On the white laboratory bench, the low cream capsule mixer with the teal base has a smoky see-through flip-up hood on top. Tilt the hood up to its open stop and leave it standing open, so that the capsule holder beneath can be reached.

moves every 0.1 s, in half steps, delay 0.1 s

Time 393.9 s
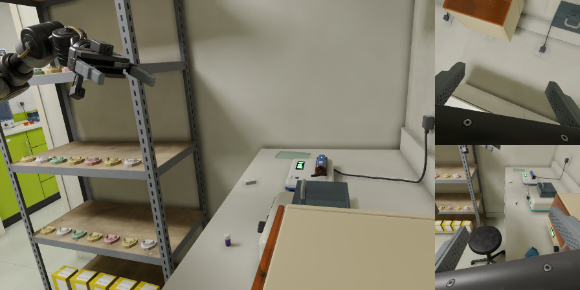C515 R421494263535530589593477471110e372512159 L458503394571539442558515580110e351495456

hold
L508506499506504500500
L525518497515508501500
L544530496523514500500
L558538495532518499500
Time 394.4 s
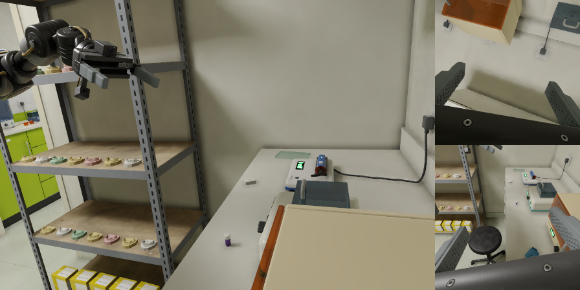C515 R420494263535530589593477471110e372512159 L461505394569543442561509579110e355494456

L566542494536518499500
L568542493536518499500
L570542493536520499500
L573542494536520499460
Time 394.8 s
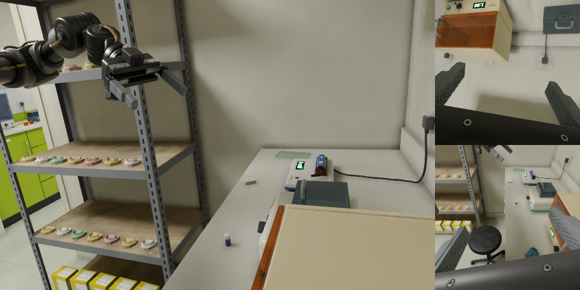C515 R421494263535530589593477471110e372512159 L476515393561558445572489568110e379487458

L575542495536518499460
L577542494536518499460
L577542494536518499460
L578542496539520500460
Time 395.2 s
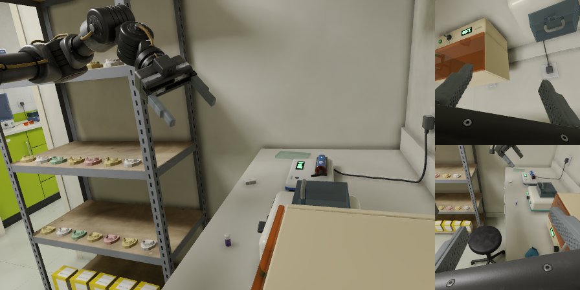C515 R421494263535530589593477471110e372512159 L492523392554570453581473553076e402487455

L576542497539518500460
L575544495538518498460
L575544495536520499473
L572542498536520499500
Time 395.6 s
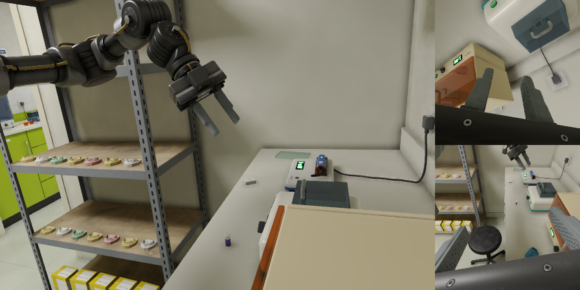C515 R421494263535530589593477471110e372512159 L507532391548581466587462532026e424492445

L571542501538518498500e581508443
L566542500538518498500e571496445
L565540501538518498500e565488445
Re499500498 L561540503538518498500e557484446
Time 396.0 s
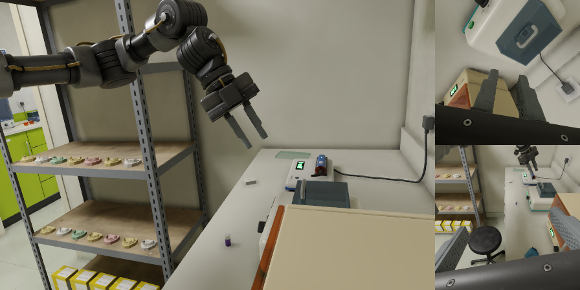C515 R421494263535530589593477471110e372511159 L519540391544587479590457512026e436493436

L557540504537518497500e550480447
L552538506537520497500e547478448
L546538508535520497500e538478453
L540538510535518497500e534484455
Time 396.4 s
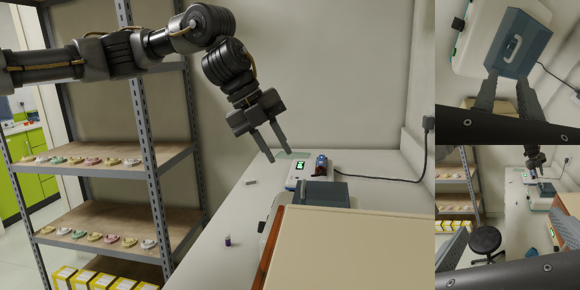C515 R421494263535530589593477471110e372511159 L531550391543590497589457485026e449489423

L531534509532516499500e531494458
L524526508527514498500e520498469
L513518506516508498500
hold
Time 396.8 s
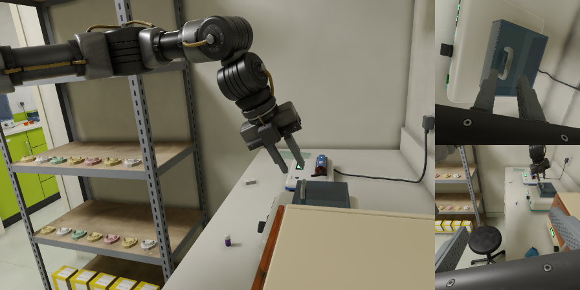C515 R421494263535530589593477471110e372511159 L537556393544589509586461468026e454488416

L499500503502500499500
hold
hold
L509516501
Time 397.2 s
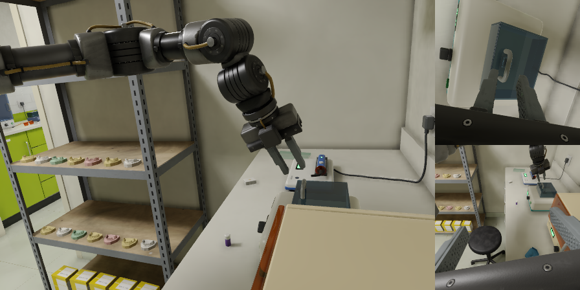C515 R420494263535530589593477471110e372511159 L537556393544589510586461468026e454488416

L517530504
L519540506
L519536504499500498496
L517534504
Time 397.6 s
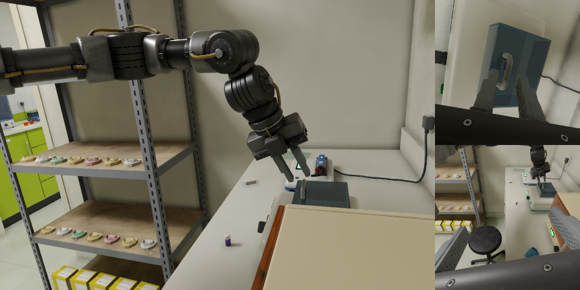C515 R421494263535530589593477471110e372511159 L540563394544589510586461468023e456491414

L515528505
L509518501
hold
hold
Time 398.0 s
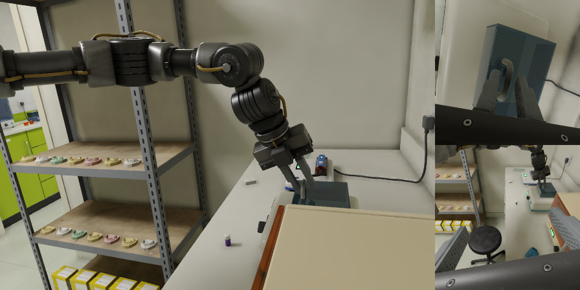C515 R421494263535530589593477471110e372511159 L542567394545589510586460468022e457493412

L498500501500500500485
hold
hold
hold
L500498500
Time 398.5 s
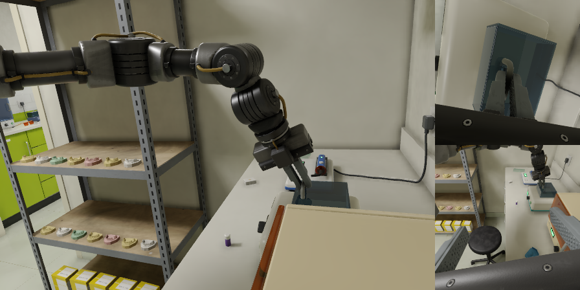C515 R421494263535530589593477471110e372511159 L542567394545589510586460468008e457493412

L507488497
L519476493500500500497
L532466488499500498505
L543462484e520478456
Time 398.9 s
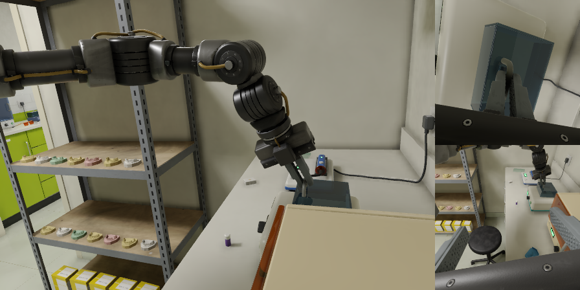C515 R421494263535530589593477471110e372511159 L544564394544589510586461468008e459491408

L550466481e526470439
L556470479499500496500e529468429
L556478479e531480418
L556484479500498496500e527488413
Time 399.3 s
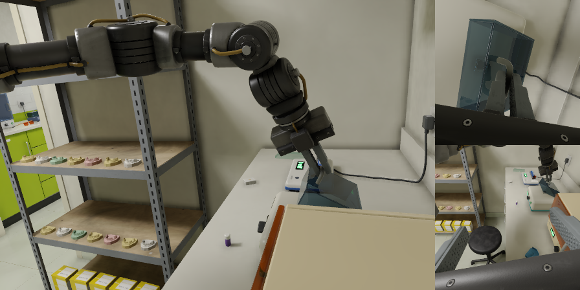C515 R420494263535530589593477471110e372511159 L554558390545589509586459468008e465486394

L547490484e523502414
L536496487e520516424
L521498492e511514451
L507498497499500498500
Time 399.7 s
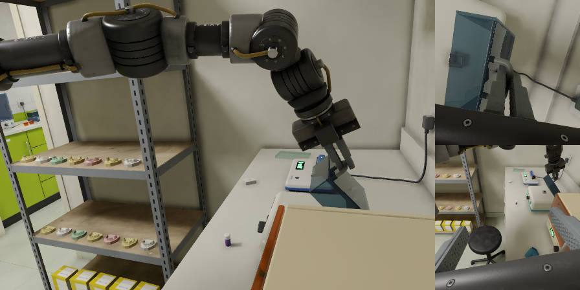C515 R421494263535530589593477471110e372511159 L562556387546588509585458468008e468487381

hold
L500500500
hold
hold
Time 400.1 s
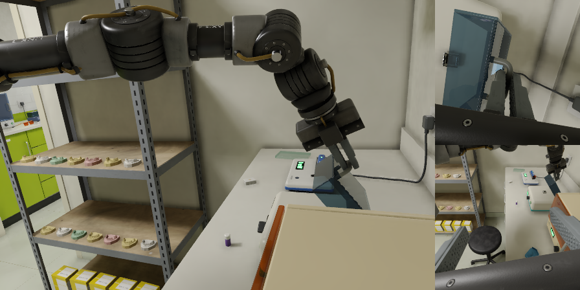C515 R420494263535530589593477471110e372511159 L563556387547588509585458468008e469487379

L500500500500500500510
L500500500500500500508
hold
hold
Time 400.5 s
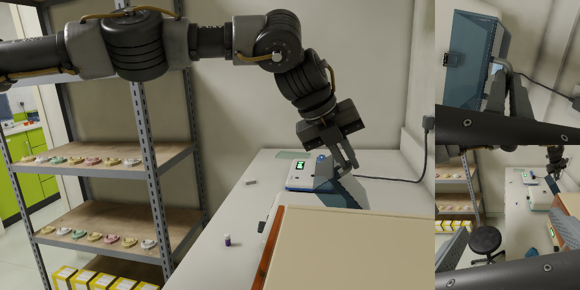C515 R421494263535530589593477471110e372511159 L563556387547588509585458468017e469487379

L496488500
L486470497
L470458499
L449460502e471442586
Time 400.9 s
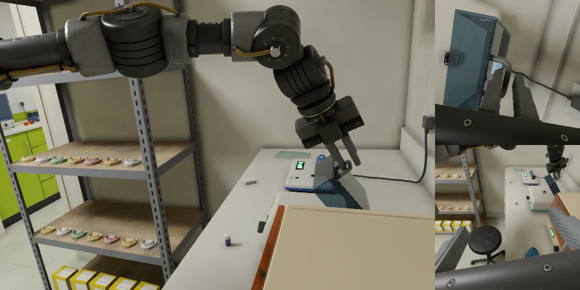C515 R421494263535530589593477471110e372511159 L562552386547588509585458468015e467482386

L431478511
L419510518
L417536525
L420546526
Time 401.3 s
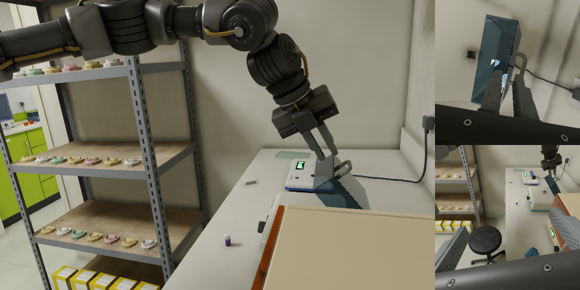C515 R420494263535530589593477471110e372511159 L548550388548587509585457468015e458477407

L438550523
L465558520
L498556511
L528544500
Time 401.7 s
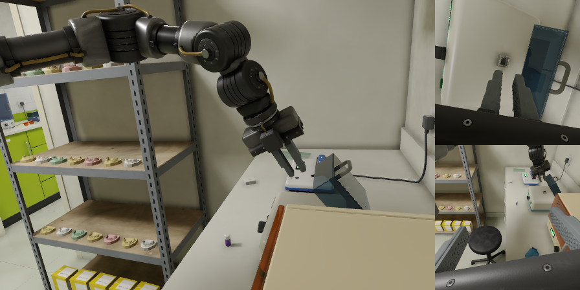C515 R420494263535530589593477471110e372511159 L537559393547588509585457468015e454480415

L544522492
L546500487
L545484483499500498500
L549478482
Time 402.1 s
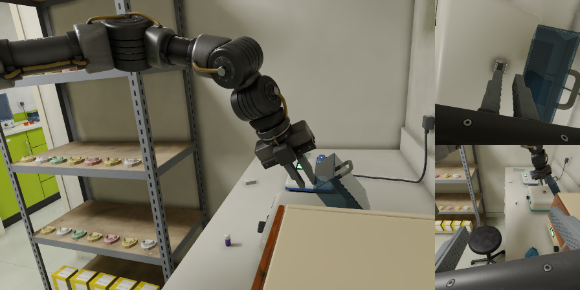C515 R421494263535530589593477471110e372511159 L546564391547588509585458468015e459483406

L550482481499500496500
L554488479
L554492479500500496500
L550496481
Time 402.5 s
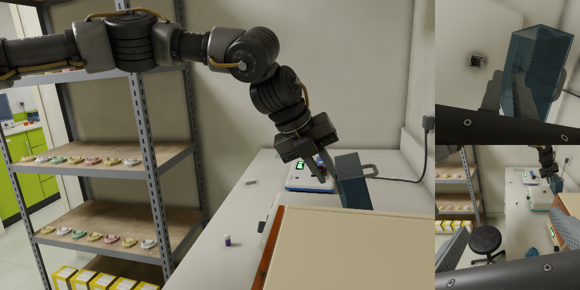C515 R420494263535530589593477471110e372511159 L556561388549587508584456469015e465485393

L541498484
L532500488499500498500
L519500493
L507500497
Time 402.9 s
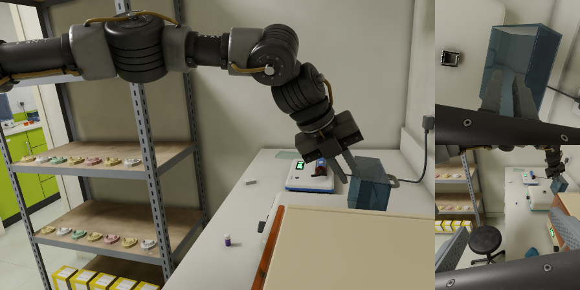C515 R421494263535530589593477471110e372511159 L564561384550586508584455469015e468490381

hold
hold
hold
L478490509
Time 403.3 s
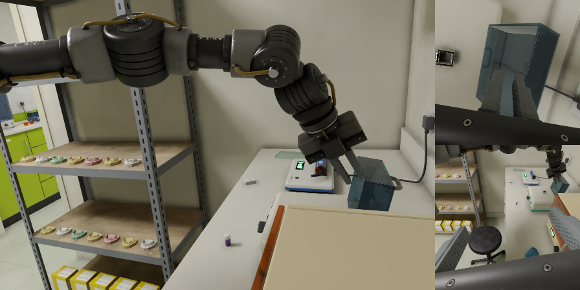C515 R420494263535530589593477471110e372511159 L564561384550586508584455469015e468490381

L448480515499500503540
L419466522498500507540
L401458521500502511540
L395450516500502511540
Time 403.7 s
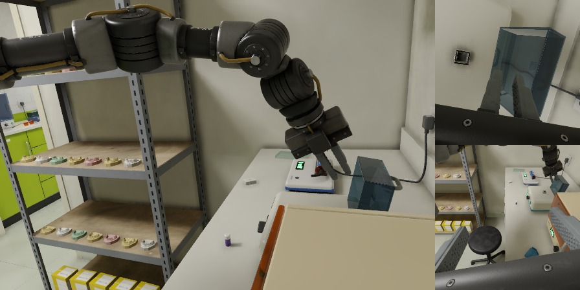C515 R421494263535530589593477471110e372511159 L556558386548587508584456469022e464483396

L395446510500502511540
L398444507500502511540
L403444505499502509540
L418452503498500507530
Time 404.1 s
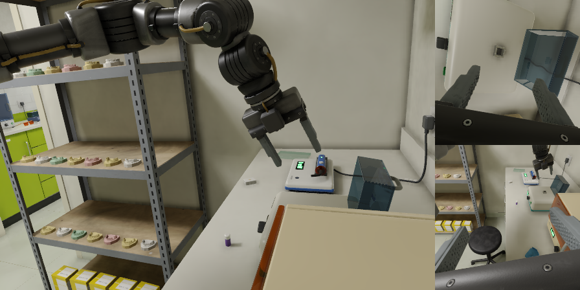C515 R421494263535530589593477471110e372511159 L533545389542590507587462467087e451473417

L435462503500500504500
L463478503
L485492501
hold
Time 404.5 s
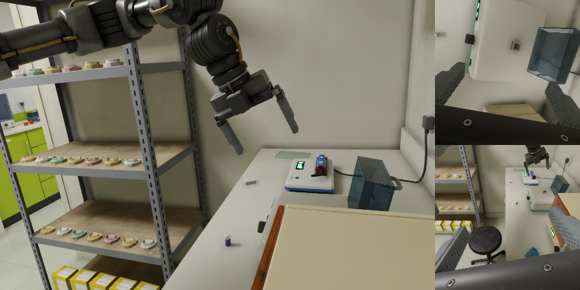C515 R420494263535530589593477471110e372511159 L522539390541591506587463467110e447471422

hold
hold
hold
hold
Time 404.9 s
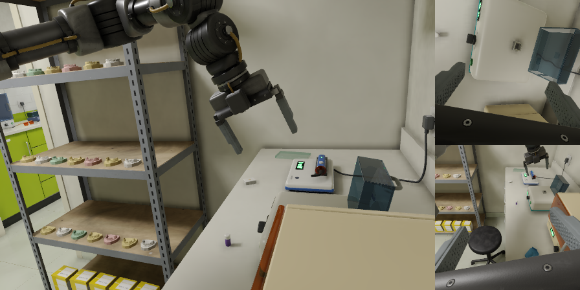C515 R421494263535530589593477471110e372511159 L522539390540591507587464467110e447471422

hold
hold
hold
hold
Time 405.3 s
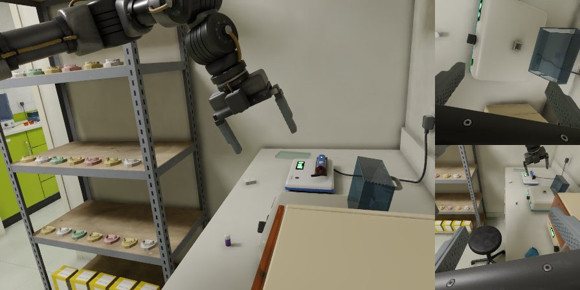C515 R421494263535530589593477471110e372511159 L522539390540591507587464467110e447471422

hold
hold
hold
hold
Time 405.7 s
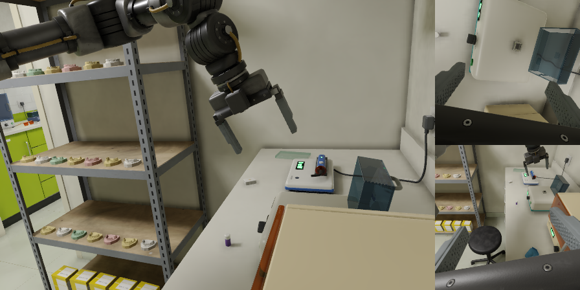C515 R421494263535530589593477471110e372511159 L522539390540591507587464467110e447471422

hold
hold
hold
hold
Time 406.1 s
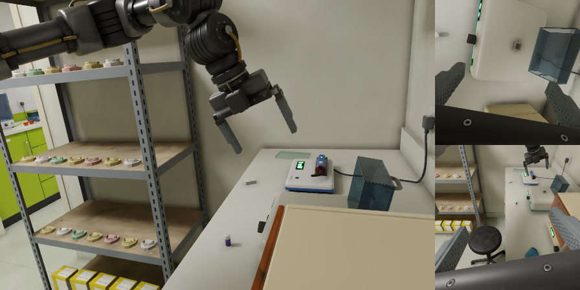C515 R421494263535530589593477471110e372511159 L522539390540591507587464467110e447471422

done
